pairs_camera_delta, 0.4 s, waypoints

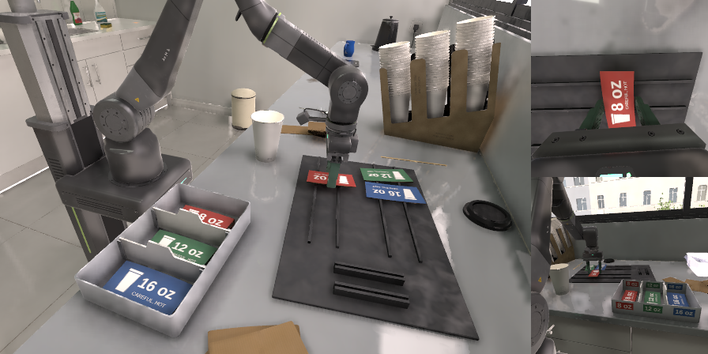R 166 -4 765, -4 83 55, 14 -54 83, 56. Base. Camera 448, 4 -83 -55

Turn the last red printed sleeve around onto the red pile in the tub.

position x=-33 y=-37 z=-46 rotation rx=-1.4 ry=+28.0 rz=+18.5 grip=-3 | base forward=+1 left=+1 turn_left=+0.0
